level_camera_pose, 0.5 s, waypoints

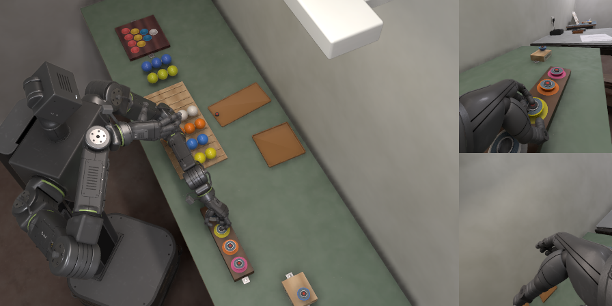R -222 1144 844, 35 28 90, 93 4 -37, 81, tips 13 -10 103, 18 89 104, 3 90 105, -11 90 102, -24 88 86. L -102 1693 734, -14 84 -53, -97 0 26, 16, tips 14 -19 90, 15 -60 90, 5 -37 62, -8 -34 55, -18 -33 50. Base. Camera 1729, -3 85 52, 100 3 0
R445786461535528590593504463081t500500500i500500500m500500500r500500500l500500500 L475923434486584447403500526016t500500500i500500500m500500500r500500500l500500500 B500500500

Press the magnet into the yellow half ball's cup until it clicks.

L474926434485584448404499526017i498499502
